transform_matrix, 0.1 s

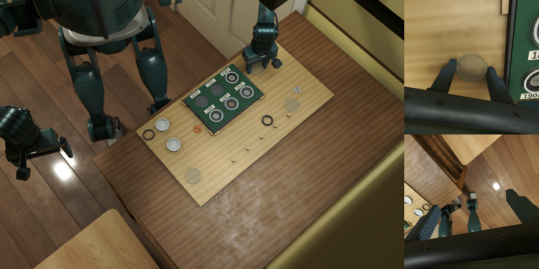R 509 -219 1095, 0 0 -100, 0 -100 0, 110. L 241 480 823, 0 1 -100, 9 -100 -1, 51. Base. Camera 981 52 2141, -38 12 -92, 27 96 1
right matrix: 1.000 -0.001 0.001 0.509 -0.001 -1.000 0.000 -0.219 0.001 0.000 -1.000 1.095; gripper: 0.110
left matrix: 0.996 0.087 0.003 0.241 0.087 -0.996 0.006 0.480 0.004 -0.006 -1.000 0.823; gripper: 0.051
base: 0.000 0.000 0.000

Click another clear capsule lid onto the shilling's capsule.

right matrix: 1.000 -0.001 0.001 0.510 -0.001 -1.000 0.000 -0.219 0.001 0.000 -1.000 1.095
left matrix: 0.996 0.087 0.004 0.241 0.087 -0.996 0.006 0.480 0.004 -0.005 -1.000 0.824; gripper: 0.038
